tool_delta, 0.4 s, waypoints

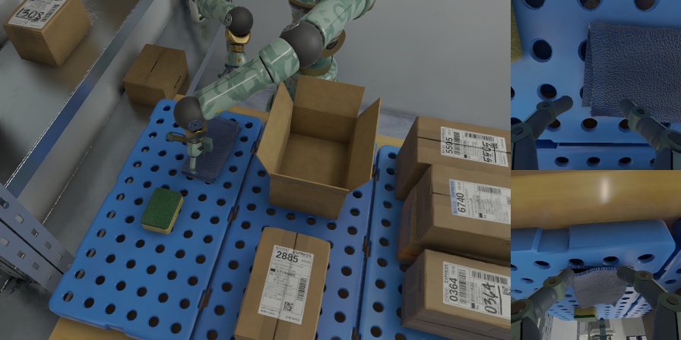R -59 763 773, -13 86 -50, 96 0 -26, 30, tips 0 -21 97, 0 20 97. L -125 759 528, -1 100 1, 30 0 95, 32, tips 0 22 96, 0 -21 97. Camera 855, 0 83 56, 100 0 0

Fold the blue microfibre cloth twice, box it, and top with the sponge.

R500500500500500500501t500500500i500500500 L500502538501501500501t500500500i500500500
